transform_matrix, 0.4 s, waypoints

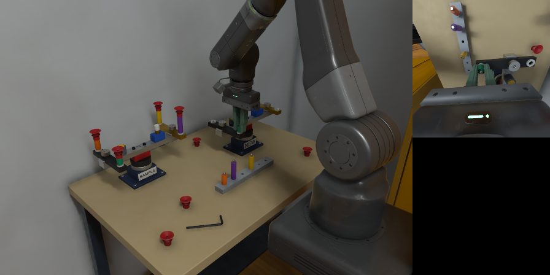R 464 -121 938, 0 1 -100, 100 -1 0, 14. Base. Camera -165 622 1380, 65 -62 -44, -70 -72 -2
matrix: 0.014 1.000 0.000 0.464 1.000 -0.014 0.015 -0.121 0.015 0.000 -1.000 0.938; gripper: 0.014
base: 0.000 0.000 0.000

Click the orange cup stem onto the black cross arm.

matrix: 0.014 1.000 -0.002 0.464 1.000 -0.014 0.014 -0.120 0.014 -0.002 -1.000 0.946; gripper: 0.026
